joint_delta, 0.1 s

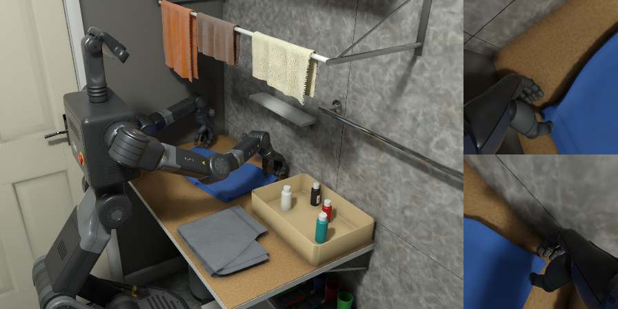R joints 58 -1 -41 43 23 -59 17, 664 -43 838, -5 -1 -100, 98 21 -5, 41, tips 15 19 124, 21 75 126, 4 74 125, -13 75 121, -27 76 109. L joints 46 22 -6 58 20 -95 3, 541 375 836, -48 -9 -87, -86 -15 49, 51, tips 15 -13 124, 21 -80 125, 4 -79 125, -12 -79 121, -28 -81 109. Torso joints 332. Base. Camera -316 -1400 1806, 44 77 -46, 86 -51 -1

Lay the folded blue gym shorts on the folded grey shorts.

R494506500518497497505499t500501500i500499500m500500500r500501500l500500500 L492500502522497514506499t500499500i500501500m500500500r500499500l500500500 B500500500
